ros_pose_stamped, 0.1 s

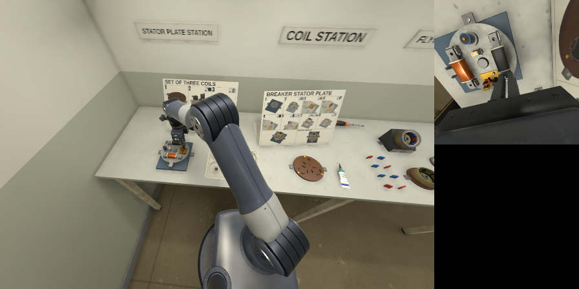R 489 396 914, -1 0 -100, 100 1 -1, 8. Base. Head 6 53. Camera 15 162 1531, 60 6 -80, 10 -100 0
pose: {position: {x: 0.4890, y: 0.3965, z: 0.9141}, orientation: {x: -0.704, y: -0.710, z: 0.004, w: 0.003}}
gripper: {position: 0.0080}
base: {forward: 0.0000, left: 0.0000, turn_left: 0.000}
head: {pan: 0.098, tilt: 0.918}

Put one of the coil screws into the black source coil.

pose: {position: {x: 0.4895, y: 0.3964, z: 0.9133}, orientation: {x: -0.704, y: -0.710, z: 0.004, w: 0.003}}
gripper: {position: 0.0230}
base: {forward: 0.0001, left: -0.0002, turn_left: 0.000}
head: {pan: 0.097, tilt: 0.918}
